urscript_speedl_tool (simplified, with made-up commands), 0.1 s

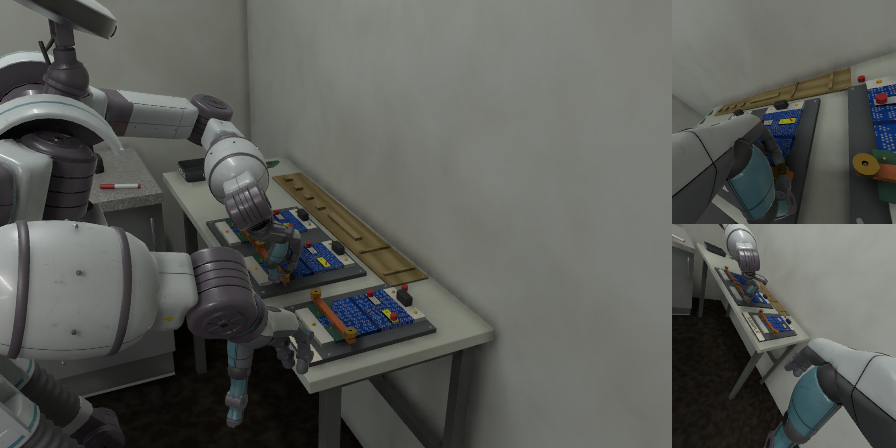R -88 629 791, 0 100 0, 51 0 86, 119, tips 21 -14 152, 30 130 154, 6 130 155. L -106 802 1419, 0 100 0, -41 0 -91, 7, tips 25 -38 132, 26 -77 135, 9 -54 87. Base. Camera 824, 1 42 91, 100 -2 0

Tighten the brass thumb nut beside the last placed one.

right: speedl(in_tool([0.000, 0.000, 0.000, 0.00, 0.00, 0.00]), a=5)
right: rq_move(0)
right: set_thumb([0.000, 0.000, 0.000])
right: set_index([0.000, 0.000, 0.000])
right: set_middle([0.000, 0.000, 0.000])
left: speedl(in_tool([0.000, 0.000, 0.000, 0.02, 0.00, 0.27]), a=5)
left: rq_move(255)
left: set_thumb([0.000, 0.000, 0.000])
left: set_index([0.000, 0.000, 0.000])
left: set_middle([0.000, -0.001, -0.013])
set_base([0.000, 0.000, 0.00])
